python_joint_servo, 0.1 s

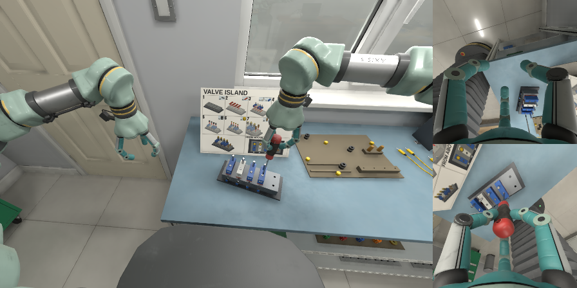R joints 108 33 -101 105 -109 103 27, 481 -143 1022, 1 -1 -100, -98 -18 -1, 25, tips 0 -21 145, 17 9 145, -19 9 146. L joints 88 54 -80 111 -130 122 31, 458 278 980, 0 1 -100, 96 27 0, 62, tips 0 39 147, 34 -19 146, -34 -20 146. Torso joints 357. Base. Head 5 46. Camera 107 7 1393, 69 6 -72, 8 -100 0
right.servo_j([1.884, 0.578, -1.760, 1.829, -1.906, 1.805, 0.468])
right.gripper.move(0.025)
right.move_thumb(0.000, -0.021, 0.145)
right.move_index(0.017, 0.009, 0.145)
right.move_middle(-0.019, 0.009, 0.146)
left.servo_j([1.541, 0.935, -1.404, 1.944, -2.272, 2.124, 0.549])
left.gripper.move(0.062)
left.move_thumb(0.000, 0.039, 0.147)
left.move_index(0.034, -0.019, 0.146)
left.move_middle(-0.034, -0.020, 0.146)
torso.move(0.357)
base.move(0.000, 0.000, 0.000)
head.move(0.082, 0.798)

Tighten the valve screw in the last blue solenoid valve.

right.servo_j([1.918, 0.577, -1.809, 1.822, -1.858, 1.748, -0.147])
right.gripper.move(0.010)
right.move_thumb(-0.002, 0.000, 0.134)
right.move_index(0.006, 0.000, 0.139)
right.move_middle(0.002, -0.011, 0.130)
